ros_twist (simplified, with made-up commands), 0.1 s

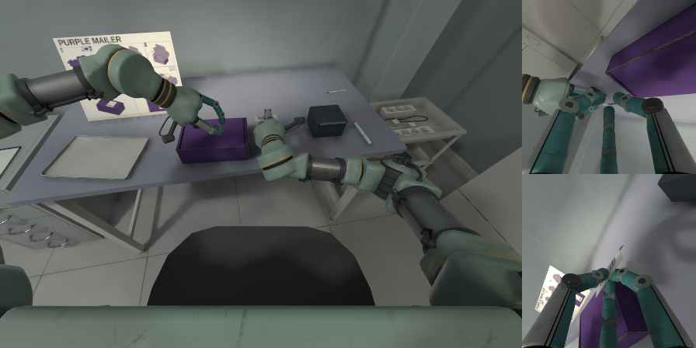R 611 -17 891, 96 9 -26, -26 -3 -97, 0, tips 0 -9 146, 6 3 146, -6 3 146. L 544 123 926, 27 -58 -77, 20 82 -54, 14, tips 0 15 147, 13 -7 147, -13 -8 147. Base. Head 0 53. Camera 100 1 1289, 60 0 -80, 0 -100 0

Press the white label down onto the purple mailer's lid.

right_twist: {linear: {x: -0.019, y: 0.222, z: 0.008}, angular: {x: -0.01, y: 0.07, z: 0.00}}
right_gripper: {position: 0.000}
right_thumb: {thumb_x: 0.000, thumb_y: 0.000, thumb_z: 0.000}
right_index: {index_x: 0.000, index_y: 0.000, index_z: 0.000}
right_middle: {middle_x: 0.000, middle_y: 0.000, middle_z: 0.000}
left_twist: {linear: {x: 0.180, y: 0.124, z: -0.022}, angular: {x: 0.00, y: -0.02, z: 0.12}}
left_gripper: {position: 0.014}
left_thumb: {thumb_x: 0.000, thumb_y: 0.000, thumb_z: 0.000}
left_index: {index_x: 0.000, index_y: 0.000, index_z: 0.000}
left_middle: {middle_x: 0.000, middle_y: 0.000, middle_z: 0.000}
cmd_vel: {linear: {x: 0.000, y: 0.000}, angular: {z: 0.00}}
head: {pan: 0.00, tilt: 0.00}
